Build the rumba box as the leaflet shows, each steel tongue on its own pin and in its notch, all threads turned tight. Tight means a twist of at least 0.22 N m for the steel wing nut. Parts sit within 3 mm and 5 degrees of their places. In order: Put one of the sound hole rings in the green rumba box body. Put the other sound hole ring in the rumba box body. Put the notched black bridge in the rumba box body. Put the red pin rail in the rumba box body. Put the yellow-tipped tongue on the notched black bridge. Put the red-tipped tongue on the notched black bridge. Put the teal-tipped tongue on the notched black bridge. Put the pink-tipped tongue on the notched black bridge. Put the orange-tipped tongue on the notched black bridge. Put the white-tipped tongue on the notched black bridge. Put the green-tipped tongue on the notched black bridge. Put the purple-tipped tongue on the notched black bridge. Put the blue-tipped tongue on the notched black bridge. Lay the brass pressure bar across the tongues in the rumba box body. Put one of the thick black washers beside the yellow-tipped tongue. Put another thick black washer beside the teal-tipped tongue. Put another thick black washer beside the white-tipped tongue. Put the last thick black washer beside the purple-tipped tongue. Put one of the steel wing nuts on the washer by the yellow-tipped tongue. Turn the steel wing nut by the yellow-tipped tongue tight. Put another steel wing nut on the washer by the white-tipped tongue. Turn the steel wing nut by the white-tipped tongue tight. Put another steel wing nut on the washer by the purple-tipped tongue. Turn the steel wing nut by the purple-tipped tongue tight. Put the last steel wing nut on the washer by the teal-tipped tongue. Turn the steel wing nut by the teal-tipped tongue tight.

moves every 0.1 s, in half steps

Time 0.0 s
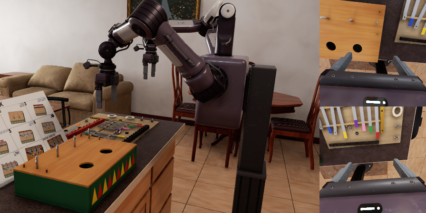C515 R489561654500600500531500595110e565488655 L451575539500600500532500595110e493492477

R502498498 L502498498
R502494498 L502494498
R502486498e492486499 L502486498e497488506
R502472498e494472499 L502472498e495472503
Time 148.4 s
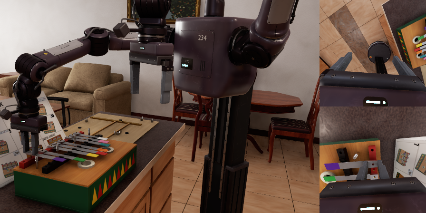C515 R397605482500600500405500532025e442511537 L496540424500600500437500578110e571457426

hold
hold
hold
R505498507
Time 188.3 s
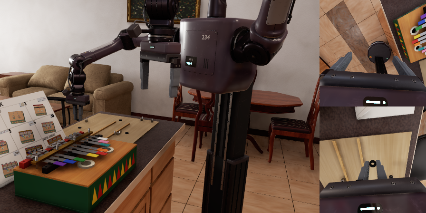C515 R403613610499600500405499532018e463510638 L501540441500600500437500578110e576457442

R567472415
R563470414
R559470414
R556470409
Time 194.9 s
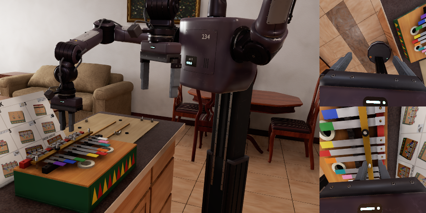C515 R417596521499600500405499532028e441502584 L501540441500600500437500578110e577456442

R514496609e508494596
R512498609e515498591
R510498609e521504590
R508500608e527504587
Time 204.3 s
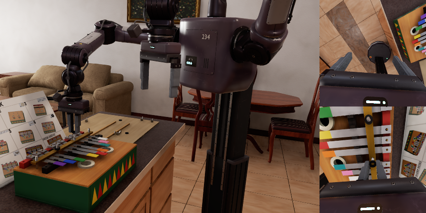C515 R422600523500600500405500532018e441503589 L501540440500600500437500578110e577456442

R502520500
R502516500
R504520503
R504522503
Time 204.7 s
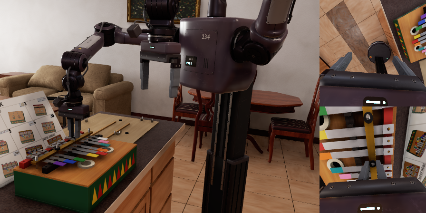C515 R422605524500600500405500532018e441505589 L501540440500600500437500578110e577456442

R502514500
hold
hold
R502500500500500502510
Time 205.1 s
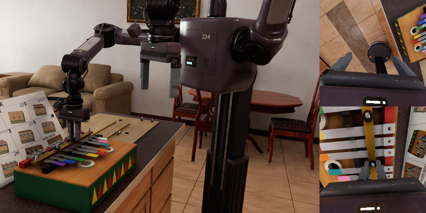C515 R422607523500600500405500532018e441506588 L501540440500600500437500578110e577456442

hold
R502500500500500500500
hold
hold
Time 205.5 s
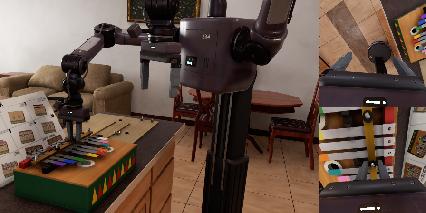C515 R422607523500600500405500532027e441506588 L501540440500600500437500578110e576456442

hold
hold
R504496503
hold
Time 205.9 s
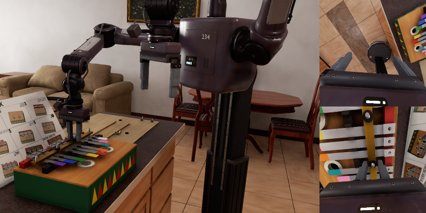C515 R422607523500600500405500532028e441506588 L501540440500600500437500578110e577456442

hold
hold
R502474502
R504452511
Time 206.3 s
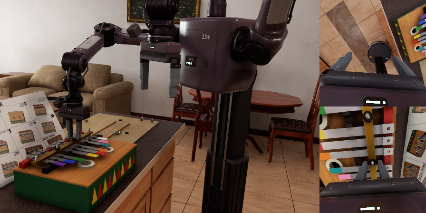C515 R422603524500600500405500532028e441505589 L501540440500600500437500578110e577456442

R509450538
R512462567e509480560
R515474591e516488579
R517484606500500500506e525498591
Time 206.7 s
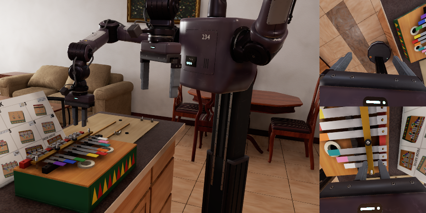C515 R424597536499600500405500532028e443501603 L501540440500600500437500578110e577456442

R516494612
R516500612
R516506608
R518512608
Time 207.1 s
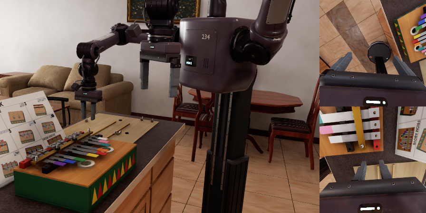C515 R427597564499600500405500532034e453504626 L501540441500600500437500578110e576456442

R518516608
R516518608
R517522606
R519524606
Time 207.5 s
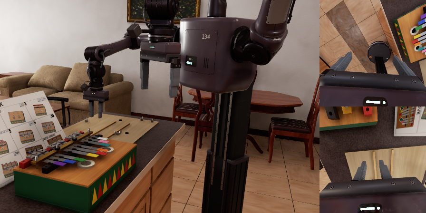C515 R431602588500600500405500532034e469510643 L501540441500600500437500578110e576456442

R517522606
R517522606
R517522606e566496534
R516522608e561490527
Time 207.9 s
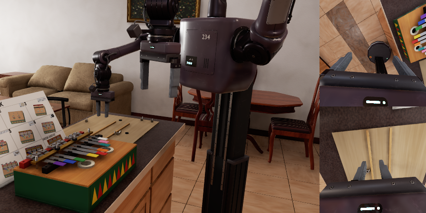C515 R434607611500600500405500532034e486511653 L501540441500600500437500578110e576456442

R516522608e556498520
R517522606
R517522606
R517522606
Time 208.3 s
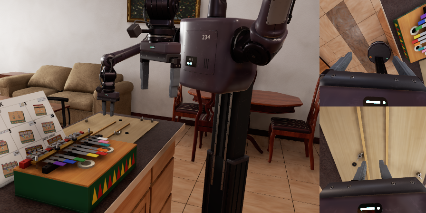C515 R437612635500600500405500532034e499510657 L501540441500600500437500578110e576457442

R517522606
R516522608e520498503
R517522606e514504502
R517522606
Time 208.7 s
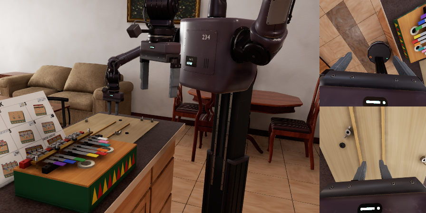C515 R440618659500600500405500532034e504509658 L501540441500600500437500578110e576457442

R517522606
R516522608
R517522606
R517522606e469518491
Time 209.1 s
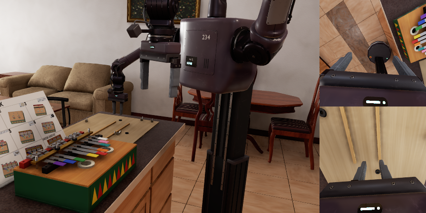C515 R443623683500600500405500532034e500510658 L501540441500600500437500578110e576457442

R515522601e463532488
R515520591e455536487
R510508556
hold
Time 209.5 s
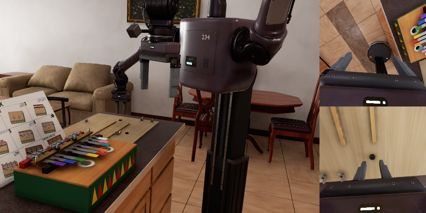C515 R445627699500600500405500532034e493516655 L501540441500600500437500578110e576457442

R504496501
hold
hold
hold
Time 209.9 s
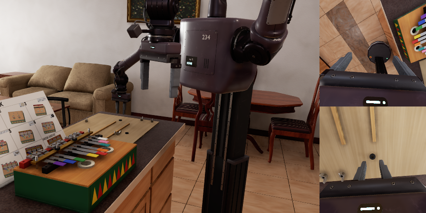C515 R445627698500600500405500532034e493515655 L501540440500600500437500578110e576457442

hold
R503510496
R498516498e491520493
R496518501502500502500e501548492
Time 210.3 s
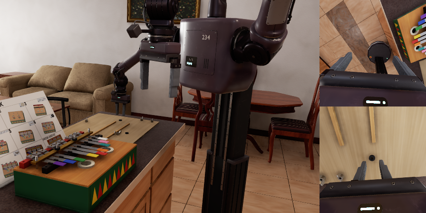C515 R444629699499600500405499532034e492517655 L501540441500600500437500578110e576457442

R500524498e508570489
R507536493e495576479
R507536493498500498500e482562471
R505522493e483536481
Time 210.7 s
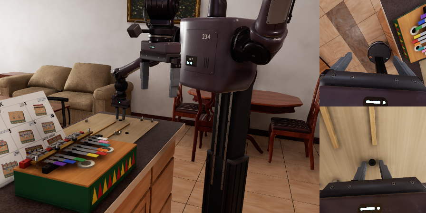C515 R445636698499600500405499532034e492532651 L501540441500600500437500578110e576456442

R503508496
hold
hold
R504496499500500500466
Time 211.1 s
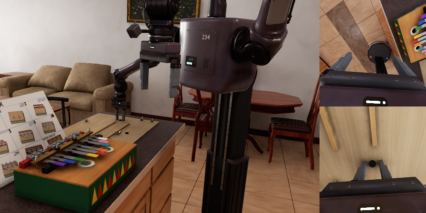C515 R445638697500600500405500532034e490534650 L501540441500600500437500578110e576457442

hold
hold
hold
hold
hold
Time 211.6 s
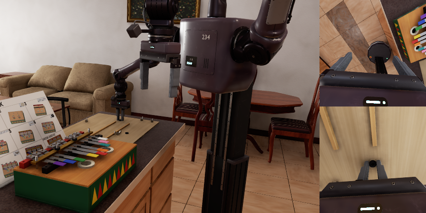C515 R445638697500600500405500532019e490534650 L501540441500600500437500578110e576457442

hold
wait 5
R504496499
hold
R507496497
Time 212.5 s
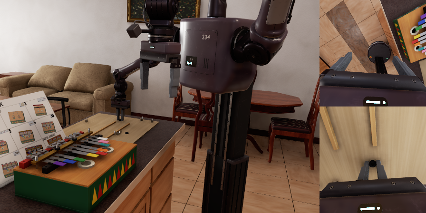C515 R445637697500600500405500532019e491533650 L501540441500600500437500578110e576457442

hold
R504498499
R502496498
R501482492
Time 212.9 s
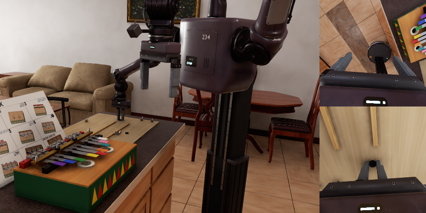C515 R445637697500600500405500532019e491533650 L501540441500600500437500578110e576457442

R501468480
R501462450e560490521
R498460421
R494462404
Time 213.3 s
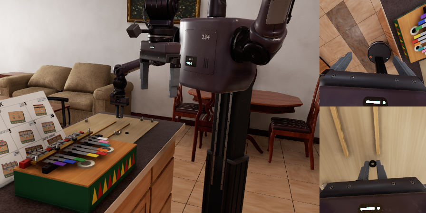C515 R444630687500600501405500532019e504531655 L501540441500600500437500578110e576457442

R491468398
R489472395e521482507
R489474395e507470509
R494476394e497470508
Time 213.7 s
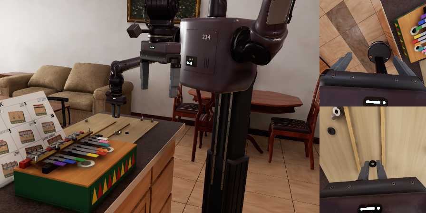C515 R442623665500600501405500532019e510527657 L501540440500600500437500578110e576457442

R494476394e485464508
R493474396e475460506
R493474396e465470501
R491472396e456470497
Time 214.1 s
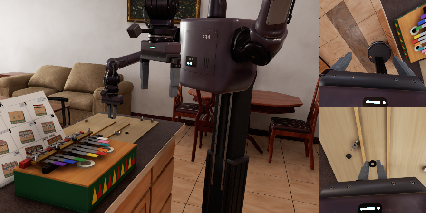C515 R440618642500600500405500532019e506520658 L501540441500600500437500578110e576456442

R493474396e450474495
R493474396e445472492
R493474398e436478484
R493474398e430478479
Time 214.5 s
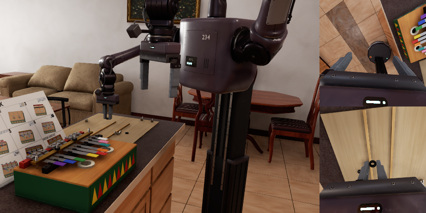C515 R438613622500600500405500532019e494514656 L501540441500600500437500578110e576457442

R493472396e429482475
R493474396
R491474398
R491472398
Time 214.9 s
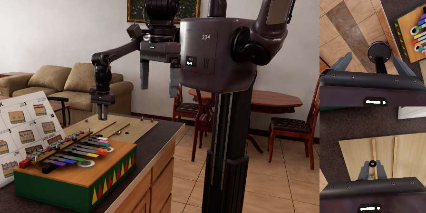C515 R435607596500600500405500532019e478511649 L501540441500600500437500578110e576457442

R493472396
R493474396
R493474398
R493472396
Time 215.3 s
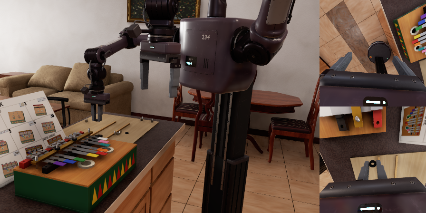C515 R433602573500600500405500532019e461508636 L501540441500600500437500578110e576456442

R493472398e434476415 Le496500501
R492474402e442474414
R493476410e454478418
R500486443
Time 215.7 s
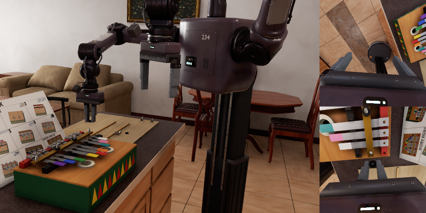C515 R430597551500600500405500532019e449504618 L501540440500600500437500578110e576456443

R501492480
hold
hold
hold
